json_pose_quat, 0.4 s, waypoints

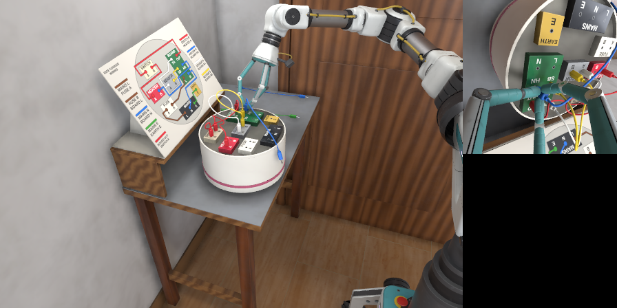R 668 -292 933, 24 50 -83, 40 73 55, 5, tips 0 -6 197, 9 3 198, -11 5 198. Base. Camera 339 714 1553, 29 -73 -61, -94 -32 -7
{"arm": {"position": [0.668, -0.292, 0.933], "rotation": [0.057, 0.231, 0.929, 0.284], "gripper": 0.005, "thumb": [0.000, -0.006, 0.197], "index": [0.009, 0.003, 0.198], "middle": [-0.011, 0.005, 0.198]}, "base": [0.000, 0.000, 0.000]}

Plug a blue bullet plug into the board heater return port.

{"arm": {"position": [0.668, -0.292, 0.930], "rotation": [0.053, 0.232, 0.930, 0.280], "gripper": 0.010, "thumb": [0.000, 0.003, 0.194], "index": [-0.021, -0.003, 0.185], "middle": [0.019, -0.006, 0.185]}}
